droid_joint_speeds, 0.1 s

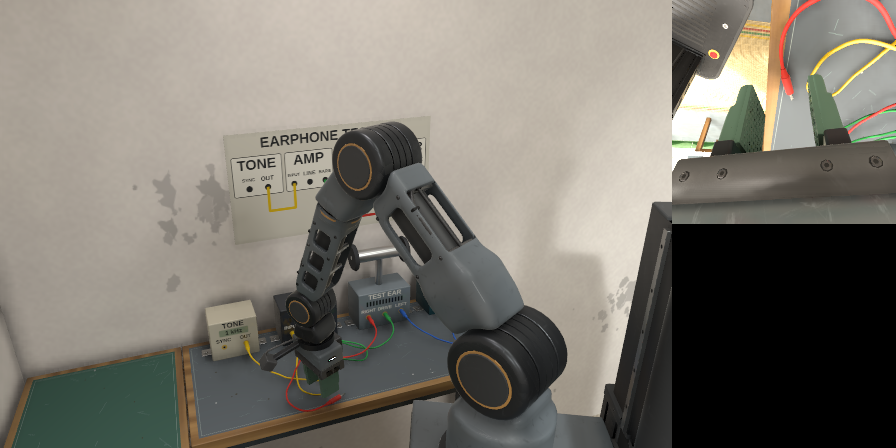R joints 36 38 119 -12 24 108, 366 -239 844, -6 -6 -100, 72 -69 0, 40. Torso joints 541. Base. Camera 170 579 1526, 18 -91 -38, -98 -18 -3

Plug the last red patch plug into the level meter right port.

[0.12, 0.24, -0.08, -0.09, -0.15, -0.04, 0.84, 0.000, 0.000, 0.000, 0.00]
